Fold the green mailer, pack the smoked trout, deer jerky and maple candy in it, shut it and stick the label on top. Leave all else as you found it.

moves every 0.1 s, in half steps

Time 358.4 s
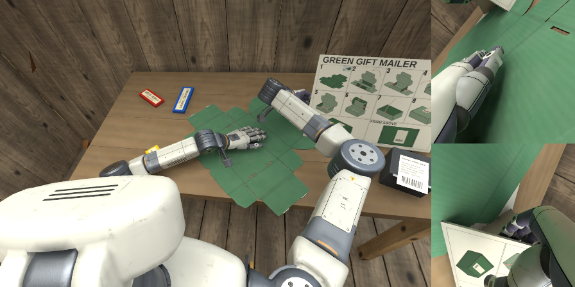C553 R570661399582545464516543589047t515516625i522577625m504578625r488578621l473581609e566625324 L507693385523596513416527453029t555396574i527357597m504347602r482355598l460377585e396664345

hold
hold
hold
hold
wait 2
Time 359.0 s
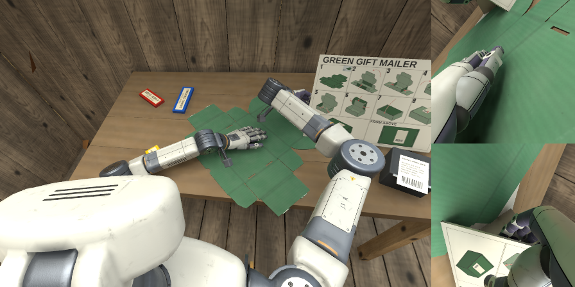C553 R570661399582545464516543589047t515516625i522577625m504578625r488578621l473581609e566625324 L507693385523596513416527453029t555396574i527357597m504347602r482355598l460377585e396664345

hold
hold
hold
hold
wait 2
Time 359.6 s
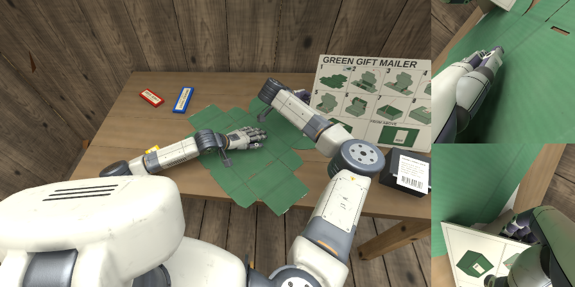C553 R570661399582545464516543589047t515516625i522577625m504578625r488578621l473581609e566625324 L507693385523596513416527453029t555396574i527357597m504347602r482355598l460377585e396664345

hold
hold
hold
hold
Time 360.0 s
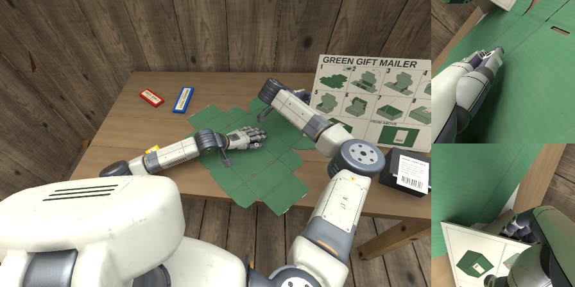C553 R570661399582545464516543589047t515516625i522577625m504578625r488578621l473581609e566625324 L507693385523596513416527453029t555396574i527357597m504347602r482355598l460377585e396664345

Lm500507509
hold
hold
hold
Lm500511511
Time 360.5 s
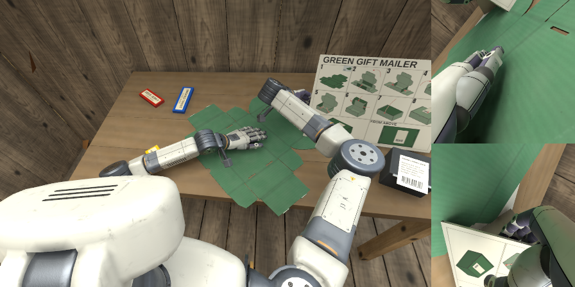C553 R570661399582545464516543589047t515516625i522577625m504578625r488578621l473581609e566625324 L507693385523596513416527453029t555396574i527357597m504346602r482355598l460377585e396664345

hold
hold
Lm500509509
Lm500508508
hold
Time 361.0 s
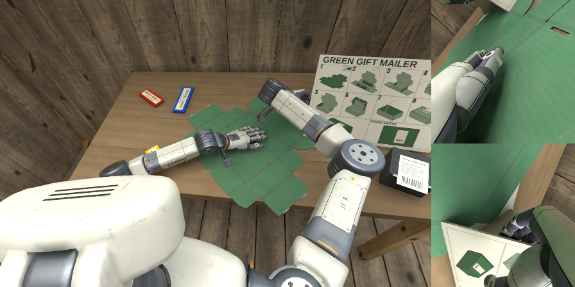C553 R570661399582545464516543589047t515516625i522577625m504578625r488578621l473581609e566625324 L507693385523596513416527453029t555396574i527357597m504347603r482355598l460377585e396664345

Lm500508507
Lm500507507
hold
L498494499497496505500
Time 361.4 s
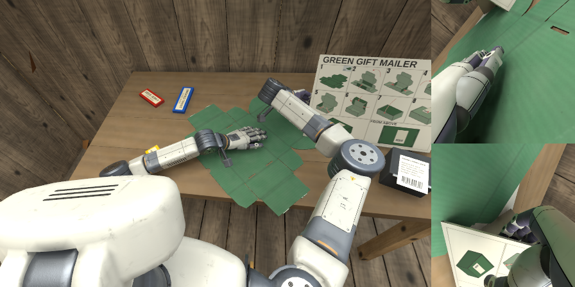C553 R570661399582545464516543589047t515516625i522577625m504578625r488578621l473581609e566625324 L507694385523596513416527453029t555396574i527357597m504346602r482355598l460377585e396664345

L498472499497490505500
L498454499498484503500
L498446499499484502500m500503503
L498458499499488502500m500495495
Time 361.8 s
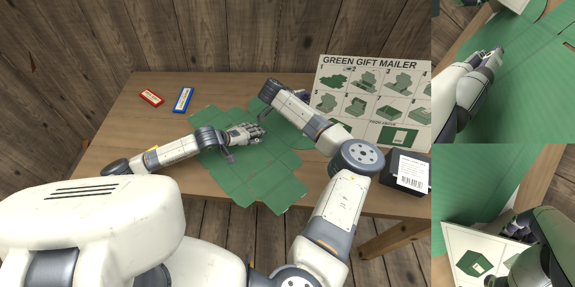C553 R570661399582545464516543589047t515516625i522577625m504578625r488578621l473581609e566625324 L506686385520597514420525445026t555396574i527357597m504353609r482355598l460377585e398662346

Lm500494493
L500496500m500495494
hold
hold
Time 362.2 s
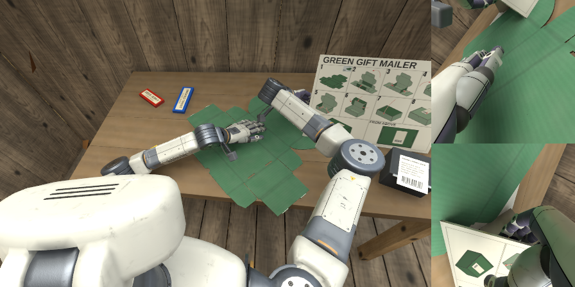C553 R570661399582545464516543589047t515516625i522577625m504578625r488578621l473581609e566625324 L506683385519597514421524443029t555396574i527357597m504347602r482355598l460377585e399661347

hold
hold
hold
hold
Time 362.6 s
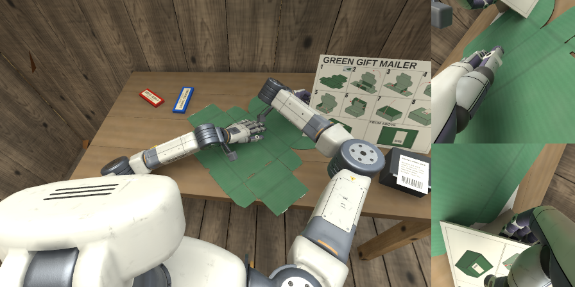C553 R570661399582545464516543589047t515516625i522577625m504578625r488578621l473581609e566625324 L506683385519597514421524443029t555396574i527357597m504347602r482355598l460377585e399661347

hold
hold
hold
hold
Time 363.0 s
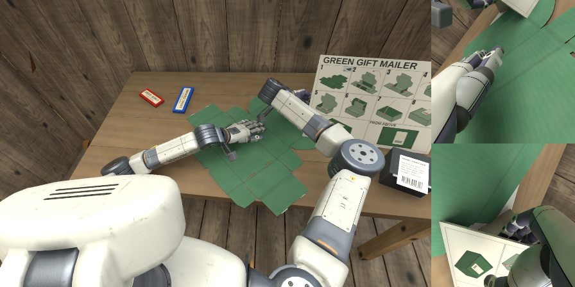C553 R570661399582545464516543589047t515516625i522577625m504578625r488578621l473581609e566625324 L506683385519597514421524443029t555396574i527357597m504347602r482355598l460377585e399661347

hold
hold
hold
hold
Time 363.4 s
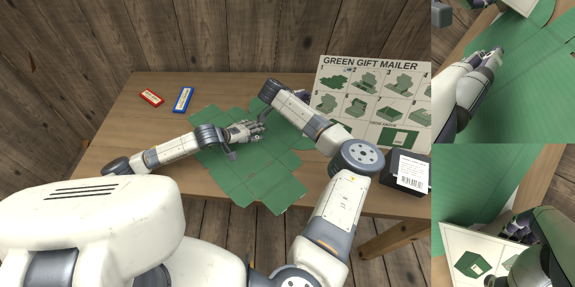C553 R570661399582545464516543589047t515516625i522577625m504578625r488578621l473581609e566625324 L506683385519597514421524443029t555396574i527357597m504347602r482355598l460377585e399661347

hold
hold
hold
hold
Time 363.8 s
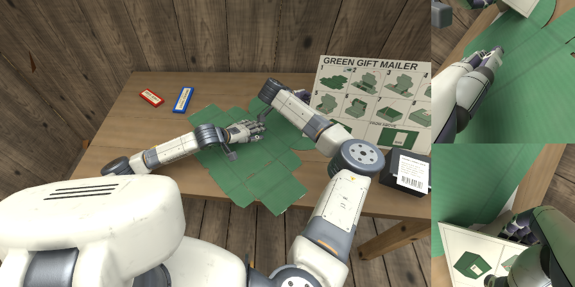C553 R570661399582545464516543589047t515516625i522577625m504578625r488578621l473581609e566625324 L506683385519597514421524443029t555396574i527357597m504347602r482355598l460377585e399661347

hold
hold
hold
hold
